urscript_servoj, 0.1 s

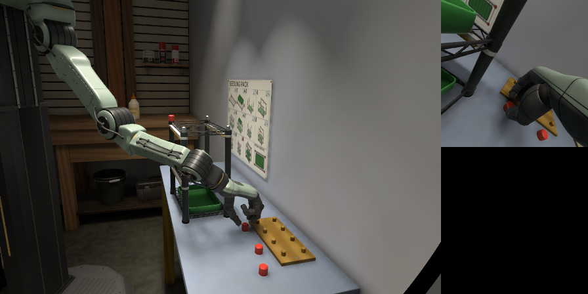R joints 25 41 41 43 -56 -68, 784 -176 40, 16 8 -98, 88 43 18, 25, tips 20 36 148, 30 78 150, 8 80 149, -13 48 79. Torso joints 659. Base. Camera 785 -1017 476, -9 97 -23, 99 10 2
servoj([0.4360, 0.7121, 0.7120, 0.7581, -0.9827, -1.1829])
rq_move(201)
set_thumb([0.020, 0.036, 0.148])
set_index([0.030, 0.078, 0.150])
set_middle([0.008, 0.080, 0.149])
set_ring([-0.013, 0.048, 0.079])
set_torso([0.659])
set_base([0.000, 0.000, 0.0000])

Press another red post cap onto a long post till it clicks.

servoj([0.4360, 0.7320, 0.6316, 0.7882, -0.9367, -1.2359])
rq_move(211)
set_thumb([0.020, 0.041, 0.146])
set_index([0.031, 0.075, 0.149])
set_middle([0.008, 0.076, 0.148])
set_ring([-0.013, 0.049, 0.077])
set_base([0.000, 0.000, 0.0001])
